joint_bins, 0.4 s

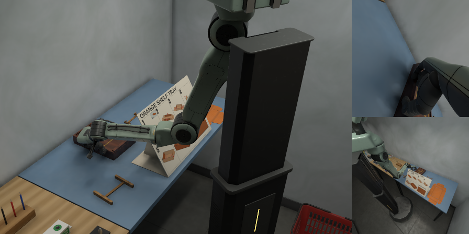R joints -51 12 75 -42 -60 24, 531 340 30, 27 -40 -88, 86 51 4, 39, tips 20 17 139, 20 96 140, 8 52 90, -13 49 79. Torso joints 830. Base. Camera -846 697 1093, 73 -41 -54, -48 -88 2

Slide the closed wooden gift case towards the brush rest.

129 127 130 129 129 125 84 128 128 127 128 128 128 128 128 128 128 128 128 128 128 128 128
